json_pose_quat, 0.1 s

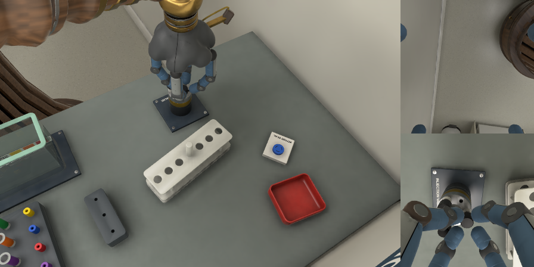R 636 -140 121, 0 1 -100, -12 -99 -1, 21, tips 0 -20 178, 21 0 179, 0 21 179, -21 0 178. L 467 357 109, 0 0 -100, 0 -100 0, 195, tips 0 110 179, 110 0 179, 0 -110 179, -110 0 179. Base. Camera 688 -595 688, -1 50 -86, 100 6 2
{"right": {"position": [0.636, -0.140, 0.121], "rotation": [0.003, -0.998, 0.063, 0.000], "gripper": 0.021, "thumb": [0.000, -0.020, 0.178], "index": [0.021, 0.000, 0.179], "middle": [0.000, 0.021, 0.179], "ring": [-0.021, 0.000, 0.178]}, "left": {"position": [0.467, 0.357, 0.109], "rotation": [0.002, 1.000, 0.000, 0.000], "gripper": 0.195, "thumb": [0.000, 0.110, 0.179], "index": [0.110, 0.000, 0.179], "middle": [0.000, -0.110, 0.179], "ring": [-0.110, 0.000, 0.179]}, "base": [0.000, 0.000, 0.000]}

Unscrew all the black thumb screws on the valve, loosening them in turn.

{"right": {"position": [0.635, -0.140, 0.121], "rotation": [0.002, -0.998, 0.061, 0.000], "gripper": 0.014, "thumb": [0.000, -0.018, 0.179], "index": [0.016, 0.000, 0.179], "middle": [0.000, 0.016, 0.179], "ring": [-0.017, 0.000, 0.178]}}
